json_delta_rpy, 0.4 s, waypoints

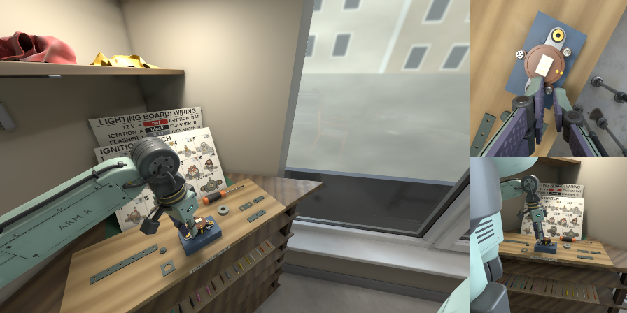R 552 -76 103, 9 -15 -98, -86 -52 0, 10. Base. Camera 236 -44 484, 77 -43 -47, -48 -87 0

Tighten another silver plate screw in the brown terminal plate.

{"arm": {"position": {"x": -4.1, "y": -5.0, "z": 0.6}, "rotation": {"roll": 0.2, "pitch": -0.1, "yaw": 38.8}, "grip": 0.11}, "base": {"forward": -0.1, "left": 0.1, "turn_left": 0.0}}
